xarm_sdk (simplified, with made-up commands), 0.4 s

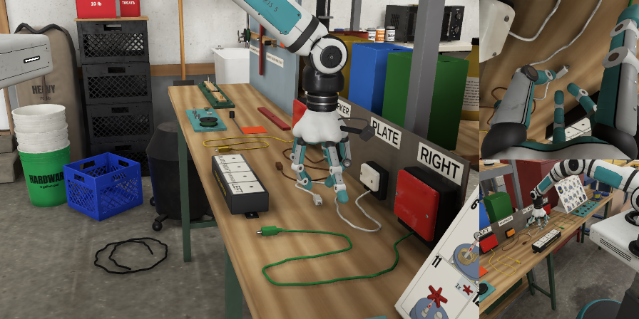R 717 190 47, 0 0 -100, -100 -9 0, 29, tips 0 -22 146, 109 -35 133, 14 19 147, -13 18 146, -109 -35 133. Base. Camera 690 -724 413, -13 93 -34, 99 14 0
arm.set_servo_cartesian([717.1, 190.4, 47.3, 179.9, 0.0, -84.9])
arm.set_gripper_position(158)
arm.move_thumb(0.0, -22.4, 146.4)
arm.move_index(108.7, -35.0, 133.1)
arm.move_middle(13.7, 18.5, 146.7)
arm.move_ring(-13.3, 18.4, 146.1)
arm.move_little(-108.7, -35.0, 133.1)
base.move(0.0, 0.0, 0.0)

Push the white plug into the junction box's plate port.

arm.set_servo_cartesian([717.4, 191.3, 38.9, 179.9, 0.0, -84.9])
arm.set_gripper_position(159)
arm.move_thumb(0.0, -22.8, 147.2)
arm.move_index(110.7, -36.0, 131.1)
arm.move_middle(13.1, 17.8, 146.8)
arm.move_ring(-13.3, 18.5, 146.1)
arm.move_little(-110.7, -36.0, 131.1)
